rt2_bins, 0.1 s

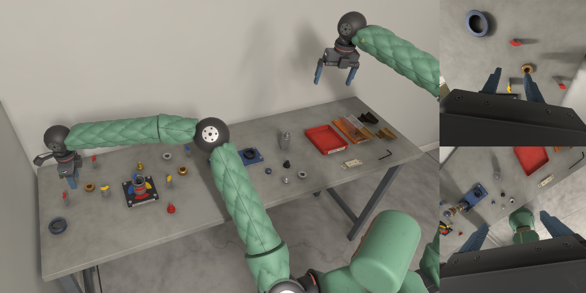R 696 31 457, 0 0 -100, 0 -100 0, 110. L 475 971 125, 0 -1 -100, 98 17 0, 48. Base. Camera -327 515 1078, 72 -6 -69, -3 -100 7

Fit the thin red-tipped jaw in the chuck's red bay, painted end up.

0 128 128 128 128 128 128 0 125 138 121 128 128 133 144 128 128 128
